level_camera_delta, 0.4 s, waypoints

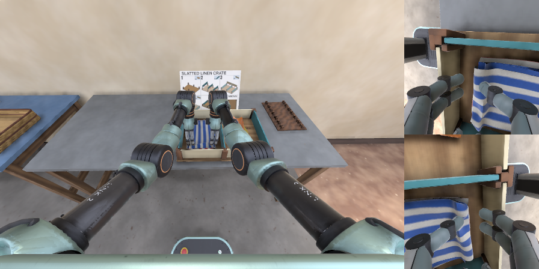R 59 568 463, -5 96 -27, -1 -27 -96, 23, tips 0 -21 146, 12 19 146, -12 19 146. L -59 567 461, 5 96 -26, -2 26 96, 22, tips 0 20 145, 12 -19 146, -12 -19 147. Base. Head 0 48. Camera 659, 0 74 67, 100 0 0

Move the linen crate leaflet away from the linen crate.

R499396562528500500501t500500500i500500500m500501500 L500396562529500500500t500500500i500499500m500500500 B500500500
